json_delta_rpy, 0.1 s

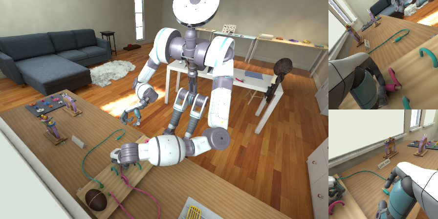R 500 -167 118, 54 30 -79, 48 -88 -1, 23, tips 24 28 133, 25 89 135, 9 54 93. L 706 -40 24, 0 0 -100, 0 100 0, 0, tips 23 -42 133, 28 -64 135, 9 -55 93. Base. Camera 1014 422 813, -69 -43 -59, -57 82 5

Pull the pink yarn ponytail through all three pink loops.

{"right": {"grip": 0.20}, "left": {"position": {"x": 0.4, "y": -0.1, "z": 0.6}, "thumb": {"thumb_x": 0.3, "thumb_y": -2.7, "thumb_z": -1.2}, "index": {"index_x": 0.8, "index_y": 2.0, "index_z": -1.2}, "middle": {"middle_x": 0.0, "middle_y": 0.1, "middle_z": -2.7}}}
